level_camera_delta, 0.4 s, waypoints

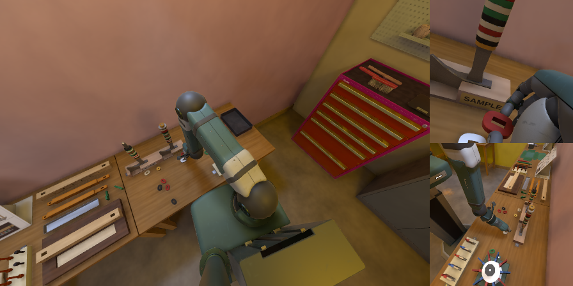R -205 892 475, -31 95 -8, -25 0 97, 13, tips 18 26 107, 18 65 108, 6 43 69. Base. Camera 978, 0 84 54, 100 0 0

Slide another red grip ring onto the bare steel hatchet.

R395404472498485505497t500501499i501497499m500500500 B500500500
